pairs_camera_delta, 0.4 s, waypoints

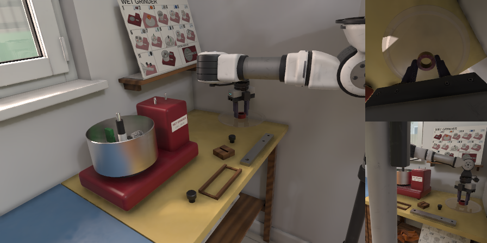R 268 -35 1121, 9 91 40, 92 -22 31, 43. Base. Camera 498, -8 -92 -38

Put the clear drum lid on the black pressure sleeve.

position x=-78 y=-70 z=-102 rotation rx=-0.1 ry=+2.7 rz=+1.1 grip=-12 | base forward=+0 left=+0 turn_left=+0.0
